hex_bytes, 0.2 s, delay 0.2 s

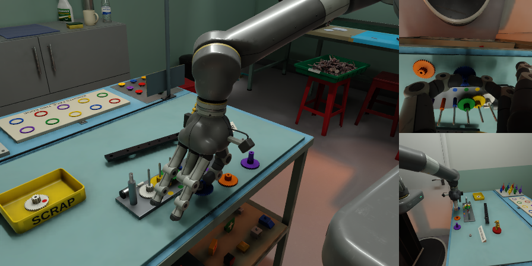R 18 440 552, -6 100 -6, -67 -9 -74, 8, tips 0 -18 157, 30 109 169, 0 14 160, -30 107 171. Base. Camera 493, 1 49 87, 100 -3 0

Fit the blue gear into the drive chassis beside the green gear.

7088046DC8017B6BFFFFF8008008008007E980B80080080080081A7EC800800800
